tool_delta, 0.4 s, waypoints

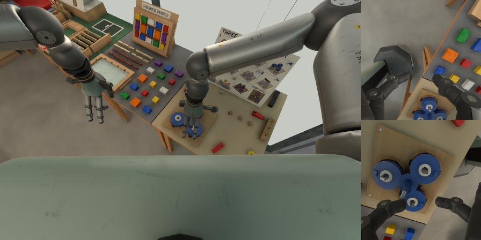R 55 583 286, 0 100 2, -15 2 -99, 44, tips 0 -32 129, 23 98 133, 0 30 131, -23 100 132. L -313 500 327, 0 100 0, 21 -1 98, 39, tips 0 29 145, 23 -102 129, 0 -27 146, -23 -102 129. Base. Camera 723, 0 91 42, 100 0 0

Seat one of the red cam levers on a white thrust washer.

R547522497498500494500t500500500i500504496m500500500r500504496 L499500500500500500501t500500500i500500500m500499500r500500500
